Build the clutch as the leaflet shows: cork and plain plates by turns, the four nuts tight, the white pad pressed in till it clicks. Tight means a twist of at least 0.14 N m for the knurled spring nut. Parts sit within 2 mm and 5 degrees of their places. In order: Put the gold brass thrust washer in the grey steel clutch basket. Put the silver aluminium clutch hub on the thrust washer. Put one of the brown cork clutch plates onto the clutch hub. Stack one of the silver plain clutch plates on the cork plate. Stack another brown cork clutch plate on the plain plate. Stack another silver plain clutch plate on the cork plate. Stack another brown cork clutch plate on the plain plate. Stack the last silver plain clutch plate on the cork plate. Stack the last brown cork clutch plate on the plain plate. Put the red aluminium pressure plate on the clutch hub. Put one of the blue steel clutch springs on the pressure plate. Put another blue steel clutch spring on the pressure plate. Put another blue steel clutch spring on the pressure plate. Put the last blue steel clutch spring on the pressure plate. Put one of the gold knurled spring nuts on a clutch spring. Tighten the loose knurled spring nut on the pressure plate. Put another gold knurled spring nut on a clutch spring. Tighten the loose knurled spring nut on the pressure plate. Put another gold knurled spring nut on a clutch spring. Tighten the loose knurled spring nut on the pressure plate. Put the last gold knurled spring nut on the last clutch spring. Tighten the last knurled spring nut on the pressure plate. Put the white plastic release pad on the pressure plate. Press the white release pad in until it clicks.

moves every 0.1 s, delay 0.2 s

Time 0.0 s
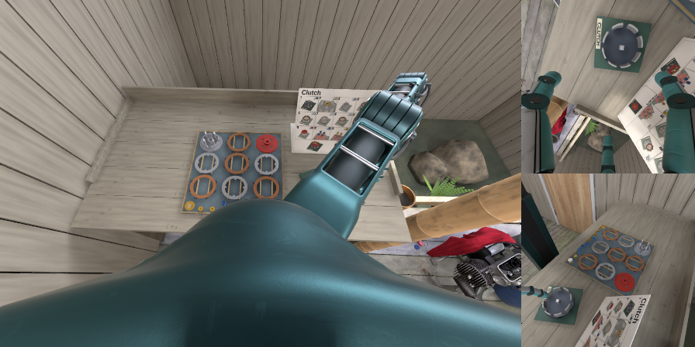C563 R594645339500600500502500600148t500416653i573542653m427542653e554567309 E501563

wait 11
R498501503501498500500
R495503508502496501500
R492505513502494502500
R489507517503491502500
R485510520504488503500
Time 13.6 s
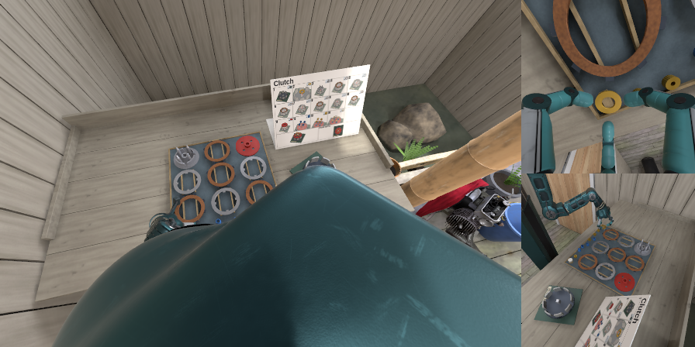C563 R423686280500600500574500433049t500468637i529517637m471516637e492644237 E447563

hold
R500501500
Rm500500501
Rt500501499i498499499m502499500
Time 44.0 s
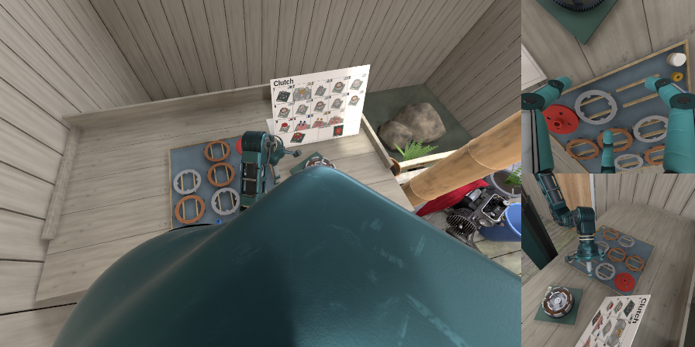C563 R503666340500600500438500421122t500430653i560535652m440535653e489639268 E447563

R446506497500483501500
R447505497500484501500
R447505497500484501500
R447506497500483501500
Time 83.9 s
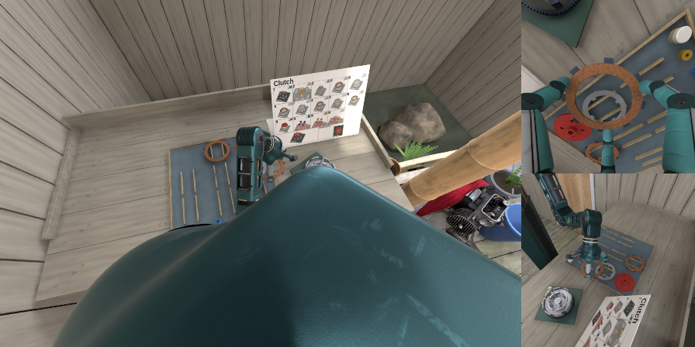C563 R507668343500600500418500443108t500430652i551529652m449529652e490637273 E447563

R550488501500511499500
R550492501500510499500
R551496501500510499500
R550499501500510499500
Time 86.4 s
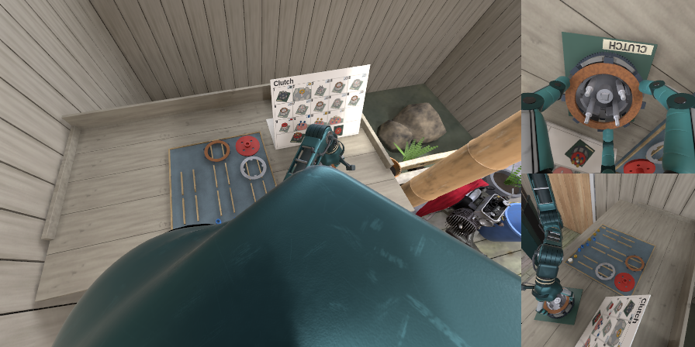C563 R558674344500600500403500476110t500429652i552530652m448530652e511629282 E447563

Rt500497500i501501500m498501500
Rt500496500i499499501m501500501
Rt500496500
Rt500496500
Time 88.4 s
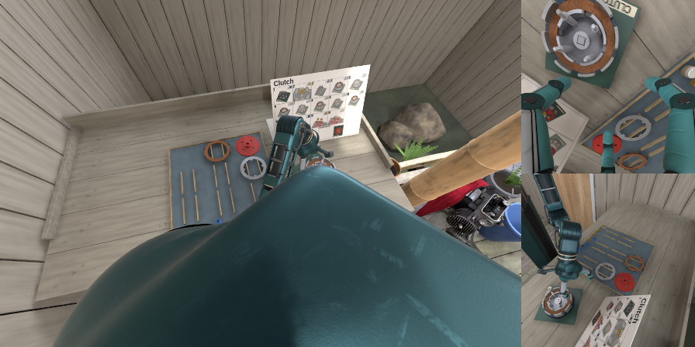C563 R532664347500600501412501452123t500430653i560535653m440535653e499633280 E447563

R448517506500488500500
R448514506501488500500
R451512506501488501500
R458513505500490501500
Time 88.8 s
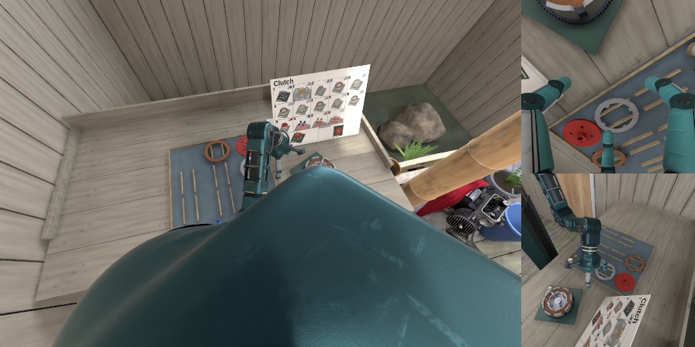C563 R509671349501600500423500436123t500430653i560535653m440535652e490635277 E447563

R472516503500493501500
R486517502500495501500
R495511500500497501500
R499503500
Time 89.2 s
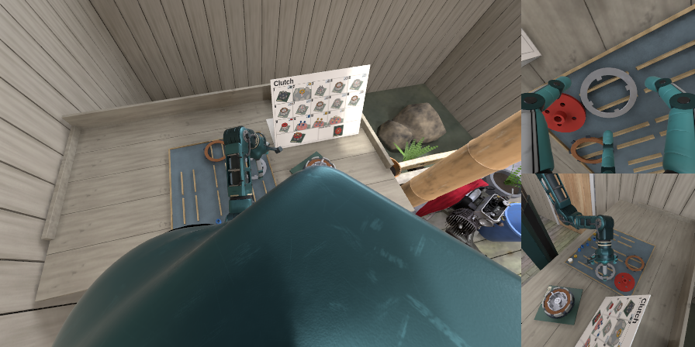C563 R491677352501600500433500426123t500430653i560535653m440535652e485636275 E447563

R500500500
hold
R500501500
R500507500
R500514500
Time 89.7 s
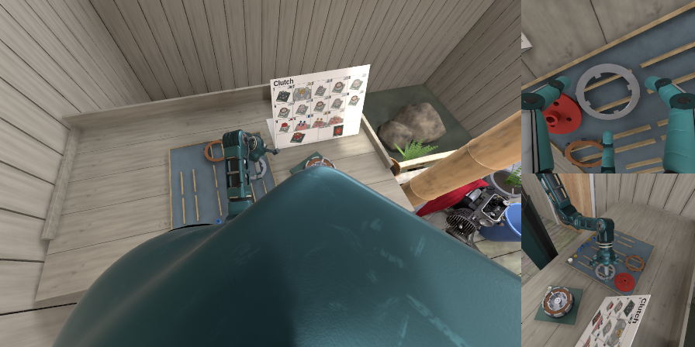C563 R490680352500600500435500424123t500430653i560535653m440535652e484637274 E447563

R500516500
R500514500
R500508499
R500503499
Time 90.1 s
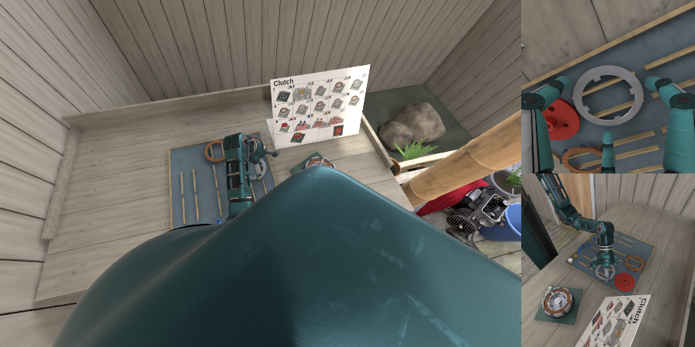C563 R490684352500600500435500424123t500430653i560535653m440535652e485637274 E447563

hold
hold
Rt500505500i496498500m504498500
hold
Ri495497500m504497500
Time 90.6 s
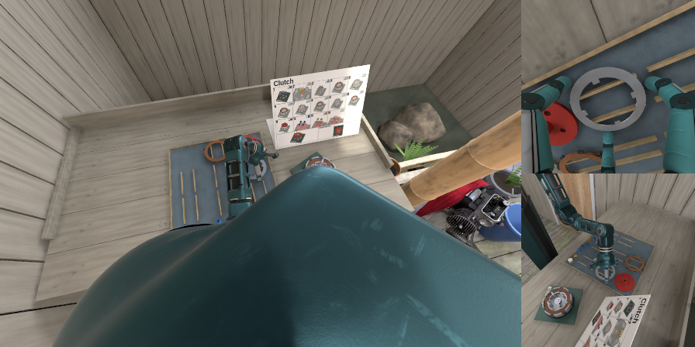C563 R490687352500600500435500424122t500431653i560535652m440535652e485637273 E447563

Rt500502500i495497500m505497500
Ri495497500m505497500
Rt500502500i495497500m505497500
Rt500503500i495497501m501499501
Rt500499500i497498501m503498501
Rt500503500i492496501m508496501
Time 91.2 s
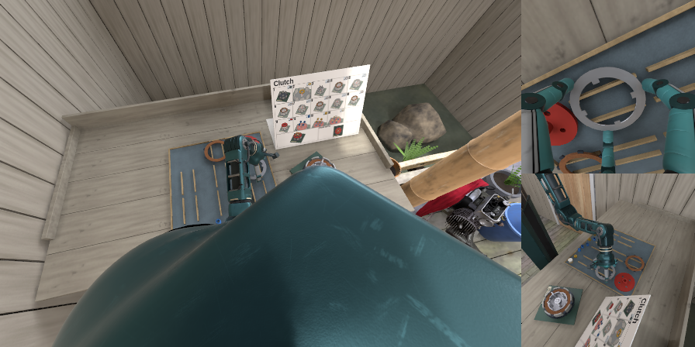C563 R490686352500600500435500424110t500436653i555532652m445532652e485637273 E447563

Rt500505500i491495500m509495500
R500495500t500506500i491495500m509495500
R500483501500502499500
R503473501500505500500
R507468500500508500500
R516472498500511500500m508495500
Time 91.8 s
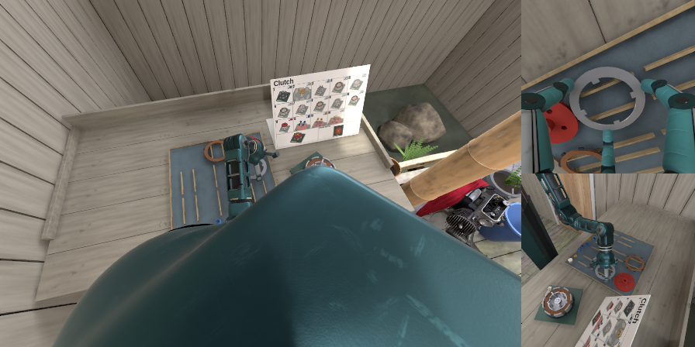C563 R490683352500600500434500425108t500436652i554531652m447531653e484637274 E447563

R528481497500515500500
R538490496500518500500
R543493496500519500500
R544493495500519500500
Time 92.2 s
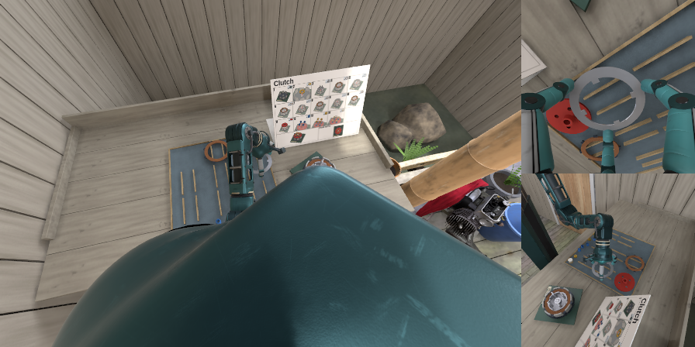C563 R497672351500600500423500437108t500436652i554531652m447531652e486635277 E447563

R543492495499519500500
R541489495499519499500
R541485496500519499500
R541486495500519499500
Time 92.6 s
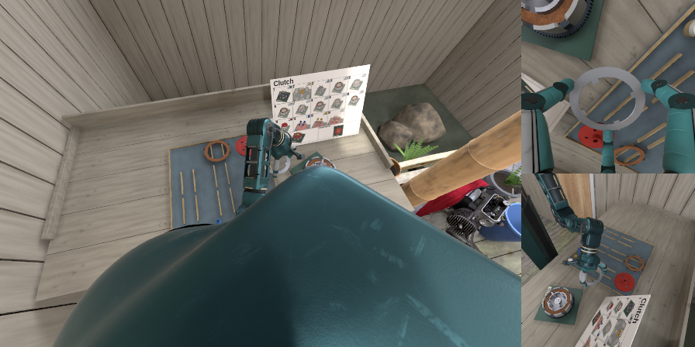C563 R515669349499600500408499461108t500436652i554531652m447531652e492633280 E447563

R542490495500519500500
R542495495500519500500
R543498495500519499500
R543500495499518499500
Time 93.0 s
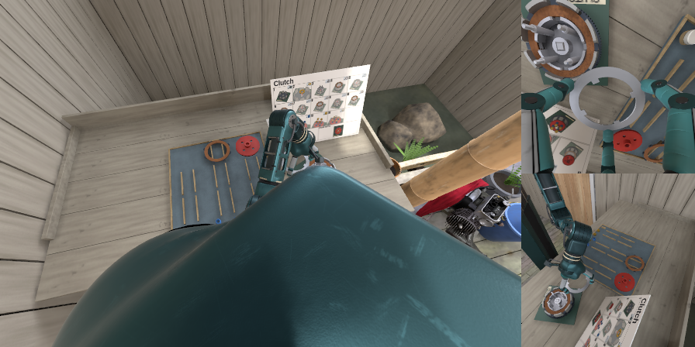C563 R534664347499600500401499489108t500436652i554531652m447531652e500630285 E447563

R542500495500518500500
R536500496500516500500i492494500m507494500
R527500497500512499500i492494500m507494500
R516500498500507499500i492494500m507494500
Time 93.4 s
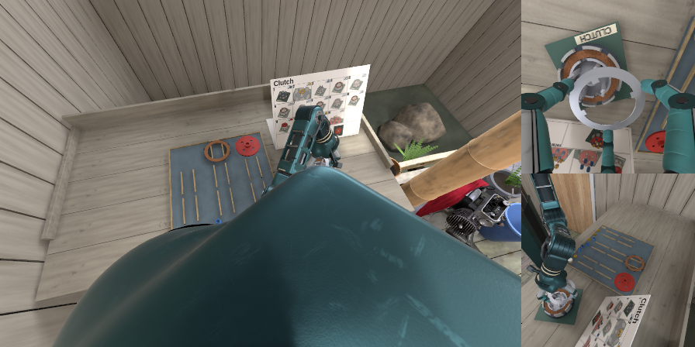C563 R552664345499600500402499517108t500436652i554531652m447531652e510624290 E447563

Ri493494500m507494500
R500499500i493494500m507494500
Ri493494500m507494500
Ri493494500m507494500
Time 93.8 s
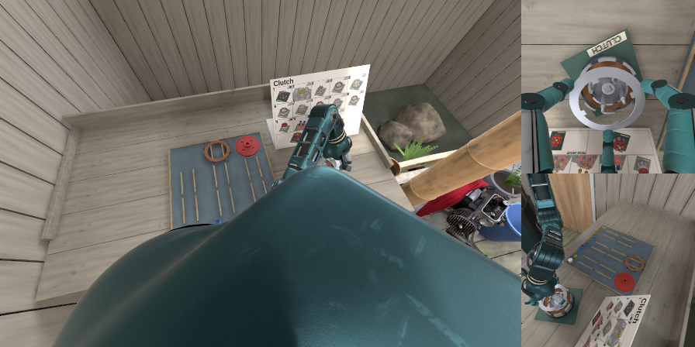C563 R560664344500600500404500529108t500436652i553531652m447531652e514621292 E447563

R500504500i493494500m507494500
R499510500500499500500i493494500m507494500
R499515500500498500500i493494500m507494500
R499517500i493494500m507494500
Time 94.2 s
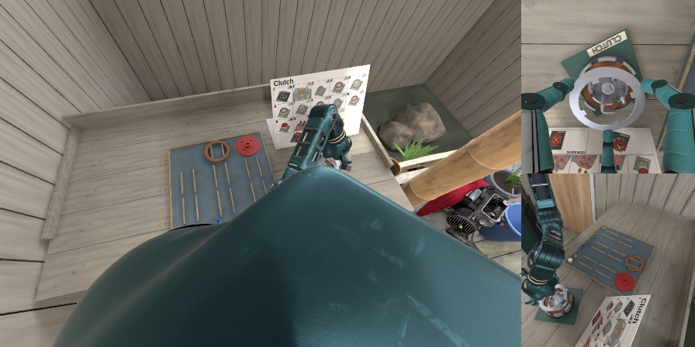C563 R560664344500600500404500529108t500436652i553531652m447531652e514621292 E447563

R499516500500499500500i493494500m507494500
R499514500t500506500i493494500m507494500
R500510500i493494500m507494500
R500504500i493494500m507494500
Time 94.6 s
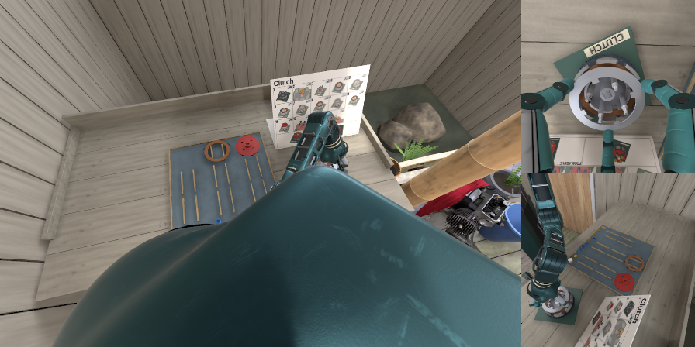C563 R560671344500600500404500527108t500436652i553531652m447531652e514622290 E447563

Rt500506501i493494501m507494500
Ri493494501m507493500
Ri493494500m507493500
Rt500503500i496497500m503497500
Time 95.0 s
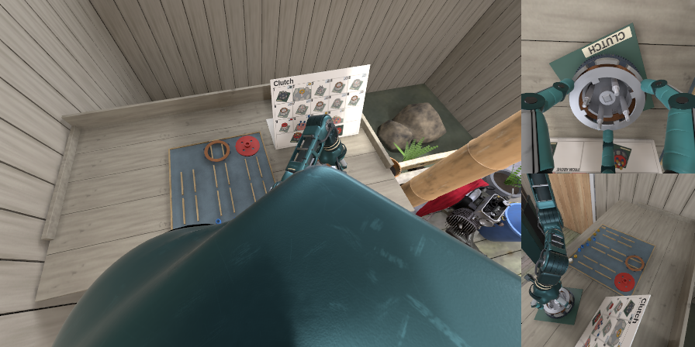C563 R560674344500600500404500527108t500436652i554531652m447531652e513622290 E447563

R500500500t500500499i500500499m499500500
Rt500499500i501500500
Rt500498500i501501500m499501500
Rt500498500i502501500m498501500
Rt500496500i504503500m496503500
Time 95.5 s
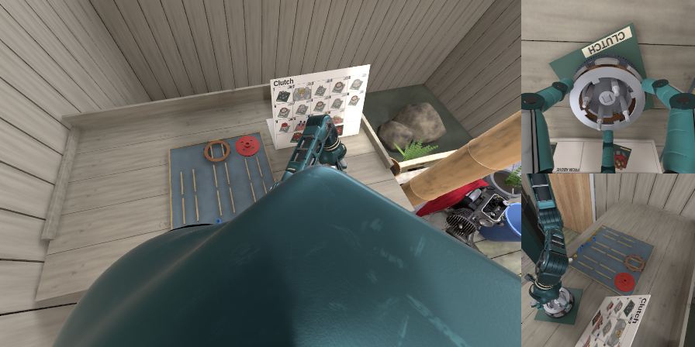C563 R560674344500600500404500527111t500435652i555532652m445531652e513622290 E447563

Rt500497500
hold
hold
hold
hold
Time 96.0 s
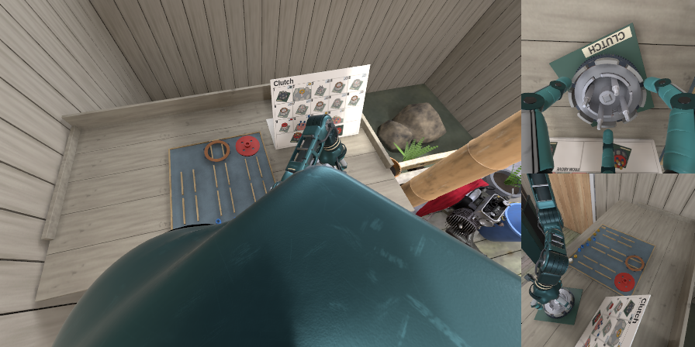C563 R560674344500600500404500527120t500431652i559534652m441534652e513622290 E447563

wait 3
R500488500500499500500t500502500i498499500m501499500
R499477500500498500500
R496472501500496500500t500502500
R490474502500493500500
R478483505500491500500
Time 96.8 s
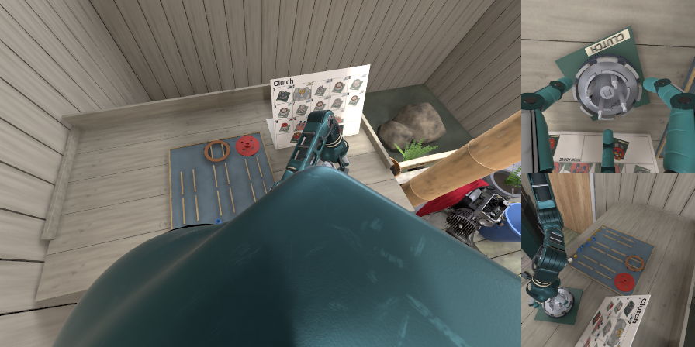C563 R560668344500600500403500525117t500433652i558533652m442533652e513622290 E447563

R466495508500488500500
R455502511500486500500
R449505513500485500500
R447506513500484500500
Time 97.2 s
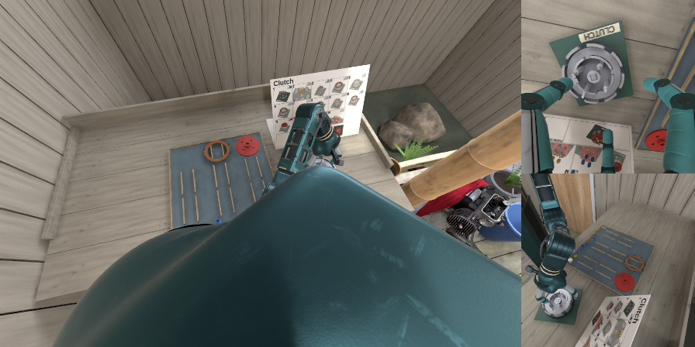C563 R548662347500600500400500509116t500433652i557533652m442533652e509624290 E447563

R448507513500483501500
R448506513500483501500
R448507513500484500500
R448506513500484500500
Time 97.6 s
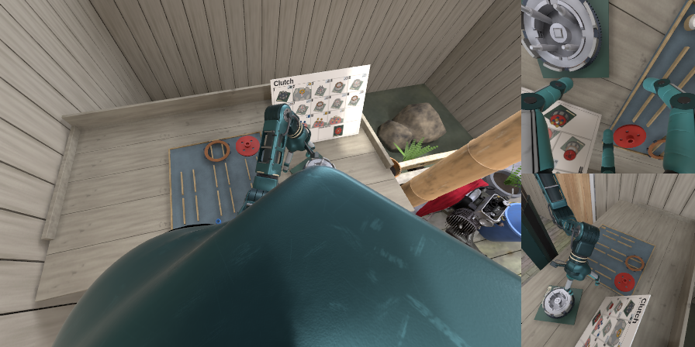C563 R526665353500600500401500485116t500434652i557533652m442533652e498628289 E447563

R447506513500484501500
R447506513500484501500
R448507513500484500500
R448506513500484500500
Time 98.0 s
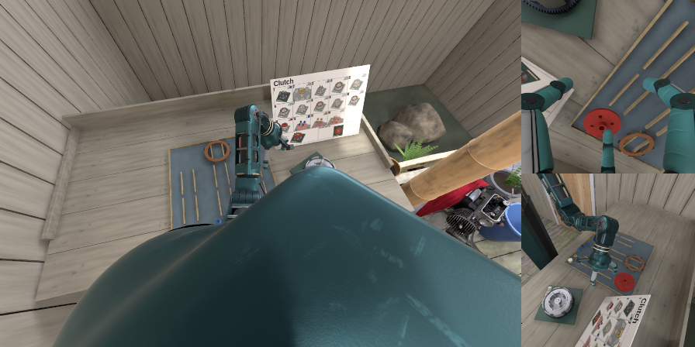C563 R503667358500600500408500461116t500434652i557533652m442533652e488629288 E447563

R448506513500484501500
R447506513500483501500
R447506513501483501500
R448506513501484501500
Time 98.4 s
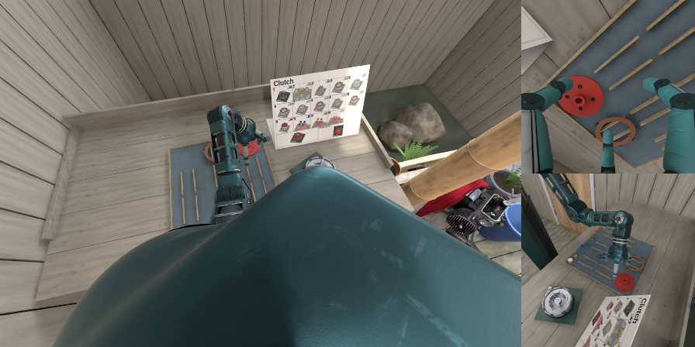C563 R480670364500600499420500440116t500434652i557533652m442533652e479627290 E447563

R449506513500485500500
R453507511500486500500
R460509509501487501500
R474514506501490501500
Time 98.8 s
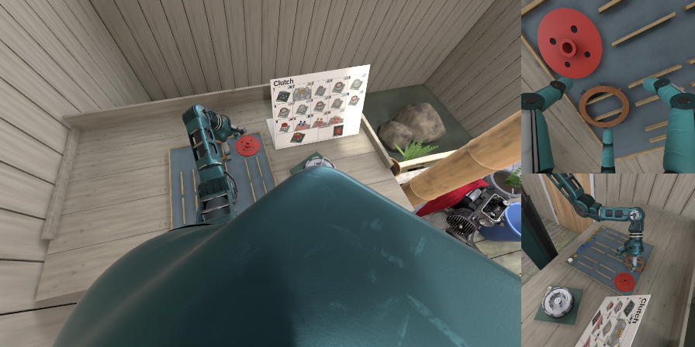C563 R457673370501600499437500423116t500434652i557533652m442533652e469622294 E447563

R487515504501493501500
R496510501
R499503500
R500500500500500500500
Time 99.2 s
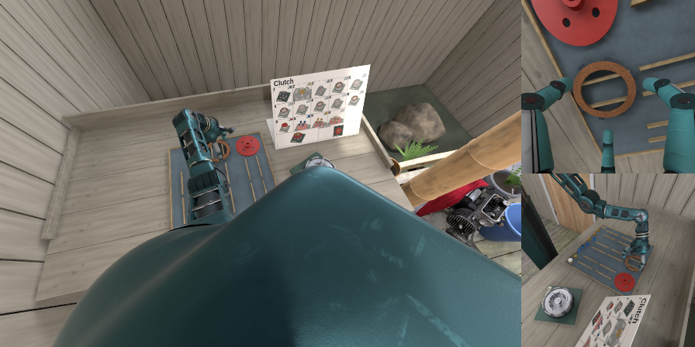C563 R447679372500600500448500415116t500434652i557533652m442533652e464617296 E447563

hold
hold
Rt500498500i501501500m499500500
hold
hold
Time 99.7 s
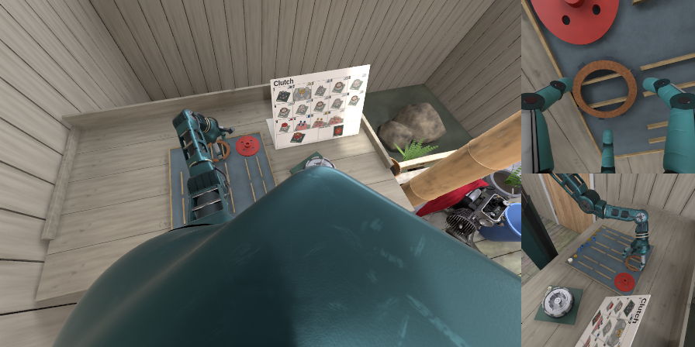C563 R447679372500600500448500415118t500432653i558533652m442533652e463617296 E447563

Rt500498500
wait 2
Rt500499500
hold
Rt500499500
Rt500499500
hold
Rt500499500
R500501500
R500508500t500499500
R500514499t500499500
R500516499
R500514500t500499500
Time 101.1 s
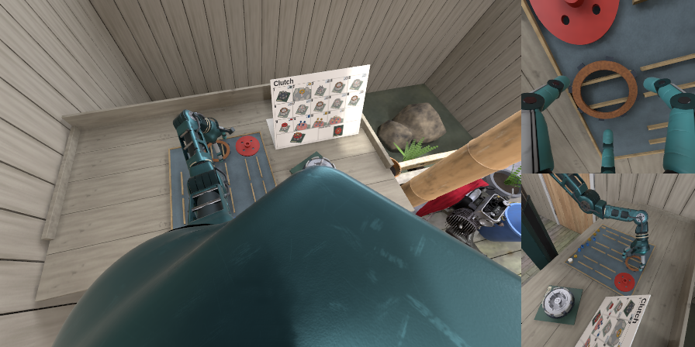C563 R447680372500600500448500415121t500428653i558534652m442534652e463617297 E447563

R500508500t500499500
Rt500499500
Rt500499500
Rt500499500
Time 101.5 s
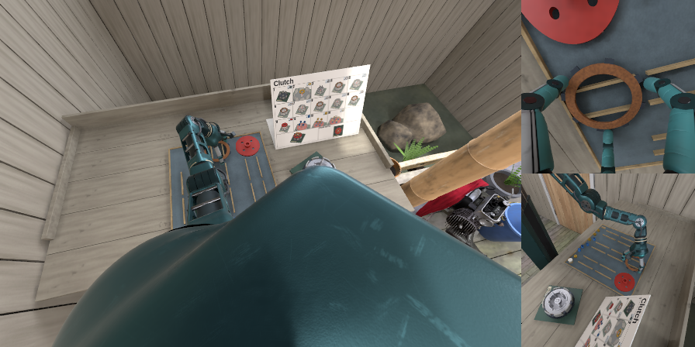C563 R447686372500600500448500415122t500427653i558534652m442534652e463617297 E447563

Rt500506500i491495501m508496501
Rt500506500
Rt500505500
Rt500505500i495497500m505497500
Ri494497500m506496500
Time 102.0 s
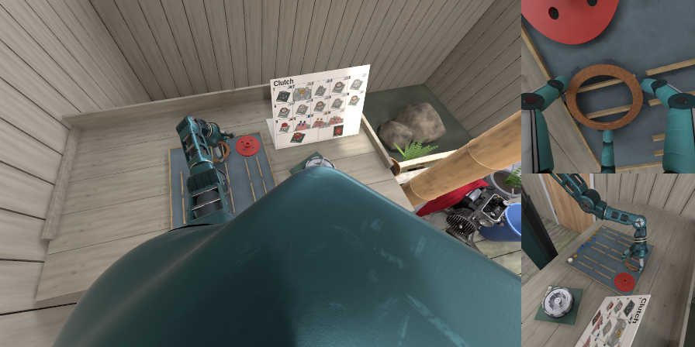C563 R447686372500600500448500415112t500430653i552530653m447531653e463617297 E447563

Rt500507500i493496500m507496500
Rt500509500i492495500m509495500
R500500500t500509501
Ri491495500
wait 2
R500489500
R501478500500501500500
R503471499500503500500
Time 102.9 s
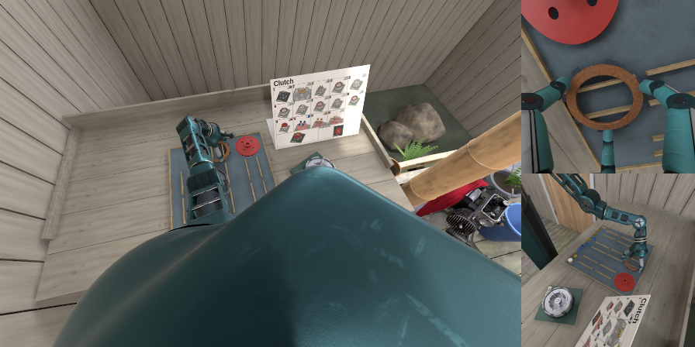C563 R447686372500600500448500415109t500431652i551530653m448530653e463617297 E447563

R508470497500504500500
R519478495500505500500
R532488492499507500500
R542493490499508500500
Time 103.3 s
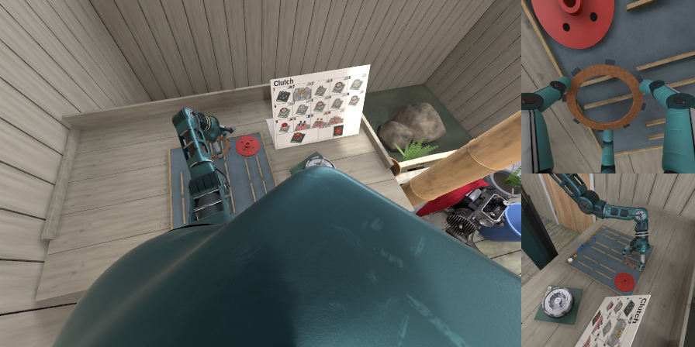C563 R449675371500600501445500417109t500431652i551529653m448530653e464619295 E447563

R548495488500509500500
R550496487500509500500
R551497487500509499500
R551497487499510499500
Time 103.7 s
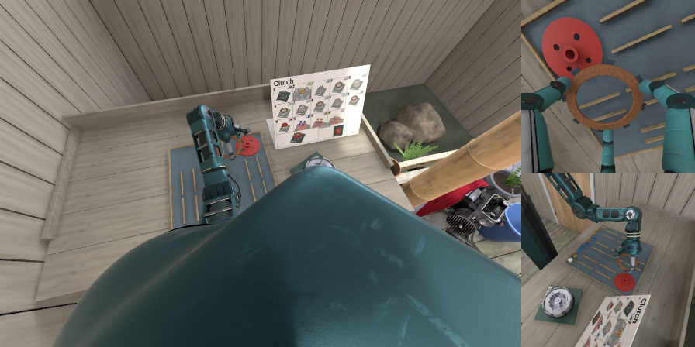C563 R466671367500600500435500424109t500431652i551529653m448530653e473625291 E447563

R550496487499510500500
R550496488500509500500
R550497487500509499500
R550496487500510499500
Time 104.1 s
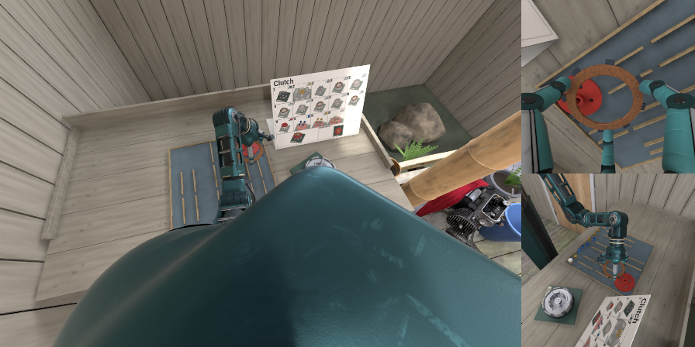C563 R488669362499600500425500434109t500431652i551529653m448530653e482629287 E447563

R550496487500510500500
R550495487499509500500
R550494487499509499500
R550491488500509499500
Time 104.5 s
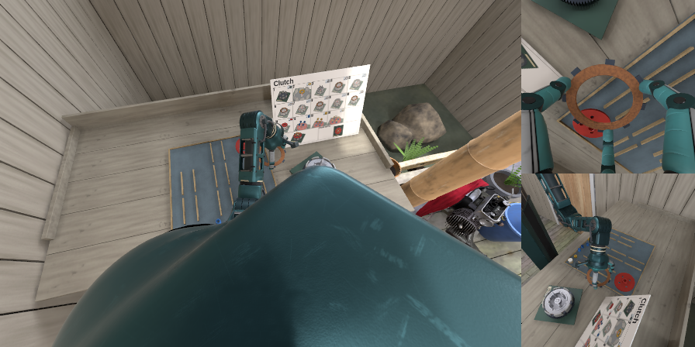C563 R510668356499600501416500445109t500431652i551529653m448530653e491632284 E447563

R549489488500510499500
R550492488500510500500
R550497487500509500500
R548500487500509499500
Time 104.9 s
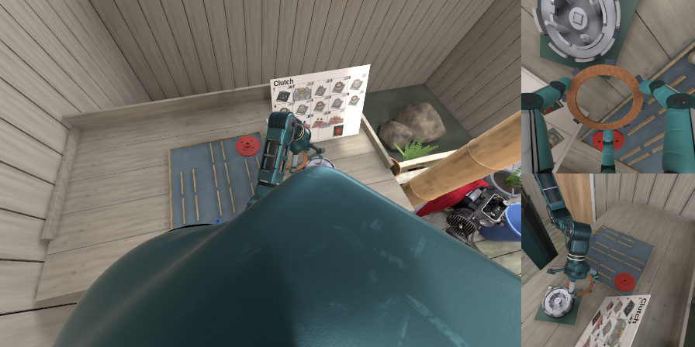C563 R531664350500600500409500458109t500431652i551529653m448530653e500631284 E447563

R545500489500509499500
R535500491500507499500
R524501494500504499500
R512501497500502500500
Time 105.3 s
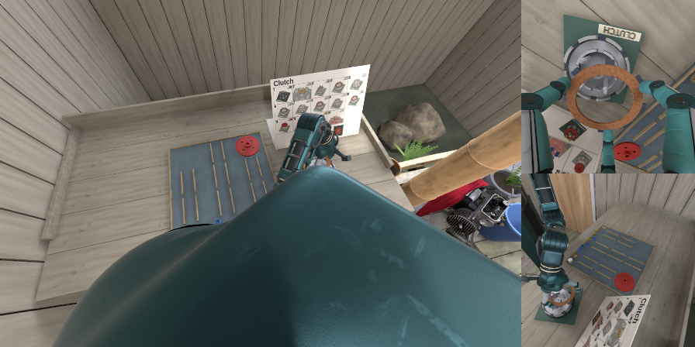C563 R552664345499600500404500471109t500431652i551529653m448530653e509628284 E447563

hold
R499499500500500499500
hold
hold
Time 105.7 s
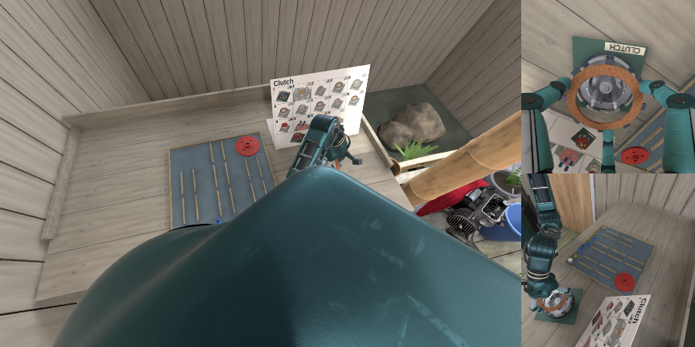C563 R559664343499600500403499475109t500431652i551529653m448530653e512627284 E447563

R500507499
R500514499
R500518500
R500517501
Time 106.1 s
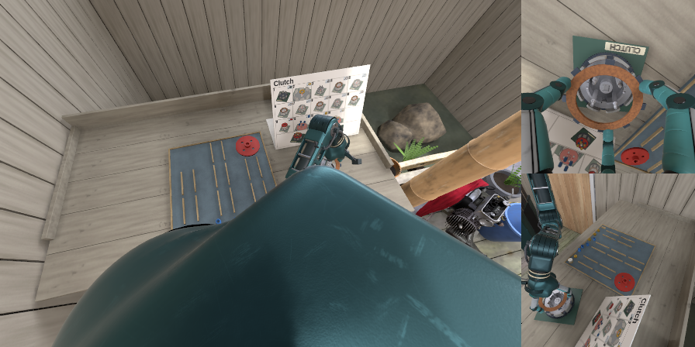C563 R559665343500600500403500474109t500431652i551529653m448530653e512628284 E447563

R499515500
R499512499
R500507500
R500502500
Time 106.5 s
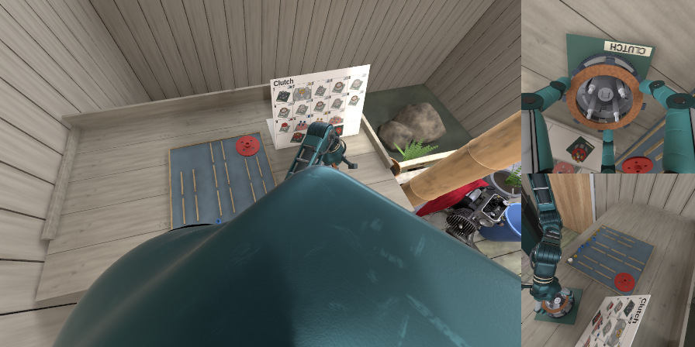C563 R559672343500600500403500475109t500431652i551529653m448530653e511629282 E447563

hold
hold
Rt500501501i497498500m504498500
Rt500498501i501500501m501500501
Rt500493501i509505501m493504501
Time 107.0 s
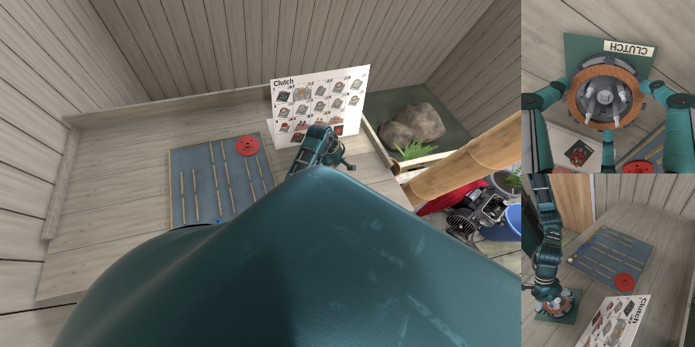C563 R559674343500600500403500474109t500431652i551530653m448530653e511629282 E447563

Rt500489501i517510501m484509501
Rt500489500i519511499m482511499
Rt500491499
hold
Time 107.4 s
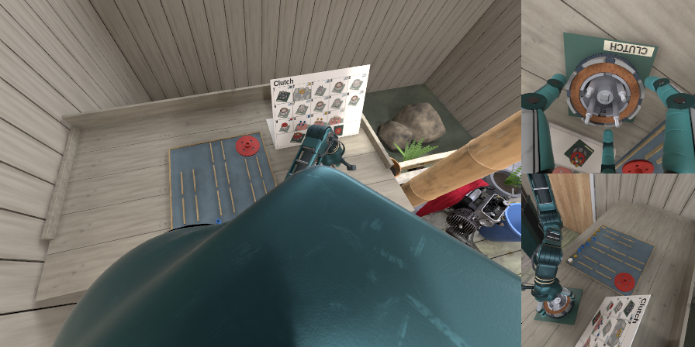C563 R559674344500600500403500474135t500421653i564537654m436537654e511629282 E447563

Rt500499499m498501499
Rt500501500
R500498500t500506500i498499500m502499500
R500489500500499500500t500511500i493496500m507496500
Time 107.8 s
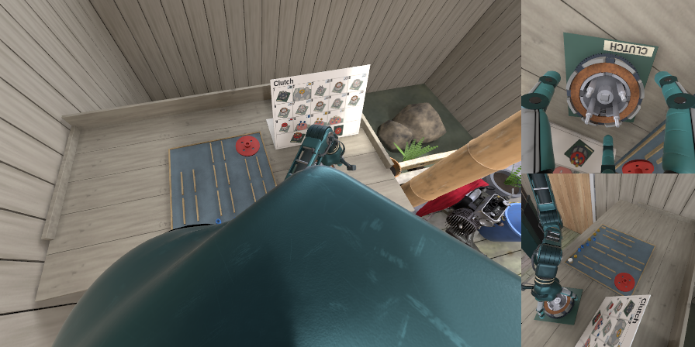C563 R559674343500600500403500474148t500415652i573542653m428542653e511629282 E447563

R499478500500498500500t500512500i490494500m510494500
R496472500500496500500t500509500i491495500m510494500
R490473500500494500500t500506500i491495500m509495500
R478483501500491500500t500505500i491495500m510494500
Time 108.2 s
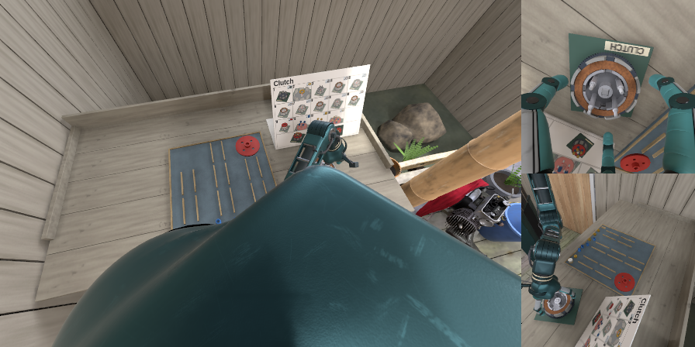C563 R558668343500600500404500472130t500428653i564537653m437537653e511629282 E447563

R465494502500488501500t500505500i491495500m510494500
R454501503499486501500t500506500i491495500m510494500
R448504505500485500500t500507500i491495500m510494500
R446506507500484500500t500508500i491495500m510494500
